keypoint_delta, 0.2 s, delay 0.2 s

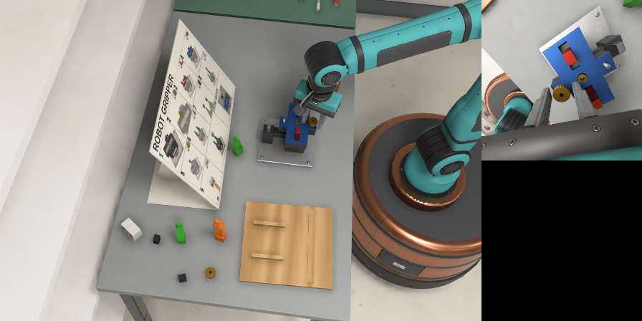R 209 1140 825, 0 100 0, -89 0 45, 34. Camera 2082, 1 85 52, 100 -2 0

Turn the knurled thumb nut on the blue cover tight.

R501500500498500552500500449
